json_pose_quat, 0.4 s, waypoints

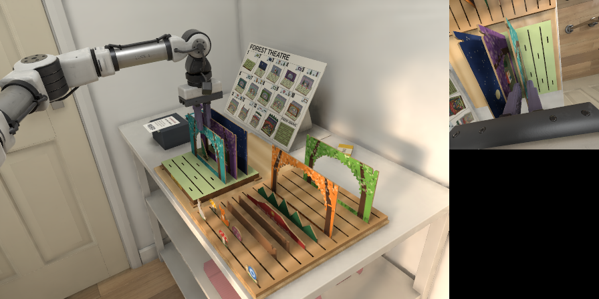R 756 297 171, -4 -1 -100, -100 -1 4, 13. Base. Camera 408 -507 591, 39 77 -50, 86 -50 -9
{"arm": {"position": [0.756, 0.297, 0.171], "rotation": [0.018, 0.709, -0.705, -0.010], "gripper": 0.013}, "base": [0.000, 0.000, 0.000]}

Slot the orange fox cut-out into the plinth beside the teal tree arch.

{"arm": {"position": [0.745, 0.277, 0.198], "rotation": [0.011, 0.730, -0.684, -0.004]}}
